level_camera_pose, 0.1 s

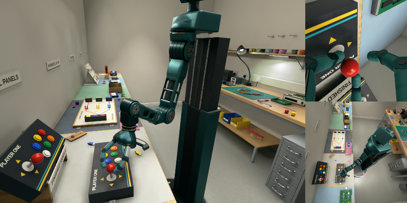R -135 445 492, -32 68 -66, -30 -74 -60, 48, tips 0 -33 153, 27 16 152, -29 16 152. Base. Camera 553, 1 33 94, 100 -4 0
R466611373468568434470426440048t500500500i500500500m500500500 B500500500

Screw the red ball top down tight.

R466612374501568426500426432049t500499500i501501501
